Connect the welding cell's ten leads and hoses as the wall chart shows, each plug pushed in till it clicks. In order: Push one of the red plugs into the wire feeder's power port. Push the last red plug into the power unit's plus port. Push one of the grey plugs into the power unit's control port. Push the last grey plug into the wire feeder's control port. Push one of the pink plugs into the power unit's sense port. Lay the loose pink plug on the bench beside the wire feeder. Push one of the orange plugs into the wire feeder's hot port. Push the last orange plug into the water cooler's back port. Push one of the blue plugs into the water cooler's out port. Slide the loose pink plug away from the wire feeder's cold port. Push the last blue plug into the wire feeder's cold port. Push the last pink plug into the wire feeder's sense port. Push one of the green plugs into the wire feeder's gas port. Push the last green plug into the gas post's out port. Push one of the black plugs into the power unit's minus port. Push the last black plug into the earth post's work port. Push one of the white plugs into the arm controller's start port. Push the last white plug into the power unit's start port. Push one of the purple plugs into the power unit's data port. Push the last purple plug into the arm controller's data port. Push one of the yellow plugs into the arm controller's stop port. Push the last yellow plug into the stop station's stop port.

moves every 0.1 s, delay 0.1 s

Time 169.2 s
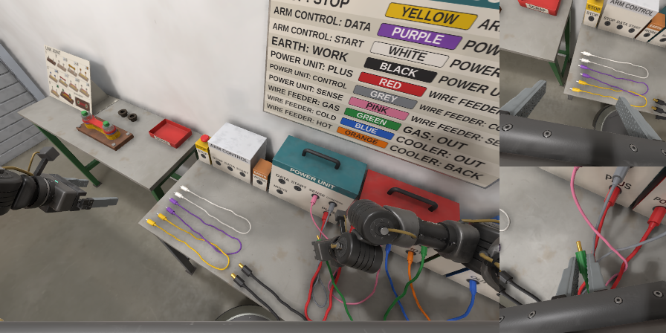C551 R556675308494592538599500516014e620611287 L397630329527582550588500453110e343576239 E500551

B500500417
R501500500 B500500418
B500500422
B500500427
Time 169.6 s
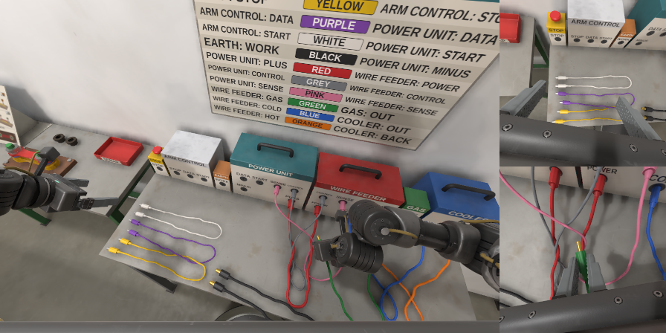C551 R556676308493592538599500516014e620611287 L397630329527582550588500453110e343576239 E500551

B500500432
B500500440
B500500451
L499500499 B500500460
